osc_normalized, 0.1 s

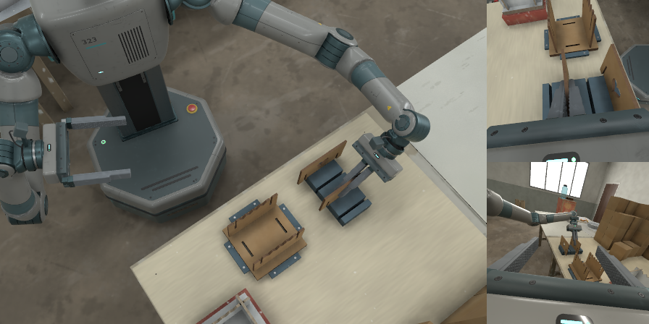R 430 -71 341, 23 96 -15, 97 -22 8, 128. L 658 416 83, 13 -66 -74, -98 -20 0, 6. Base. Camera 952 -2 1298, -36 16 -92, 40 92 0

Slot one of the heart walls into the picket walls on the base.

[0.000, 0.000, 0.000, 0.000, 0.000, 0.000, -1.00, 0.001, -0.006, 0.100, -0.003, 0.004, 0.014, 1.00, 0.000, 0.000, 0.000]
